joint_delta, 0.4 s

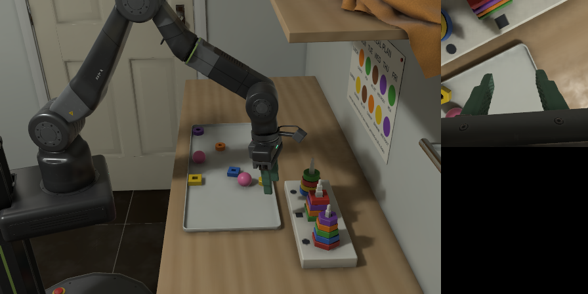R joints 24 45 76 -2 51 15, 562 -303 929, 10 -8 -99, -61 -79 0, 52. Torso joints 463. Base. Camera 154 -1232 1619, 25 83 -50, 95 -30 -3

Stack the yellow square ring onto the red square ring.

R438439641510445488500
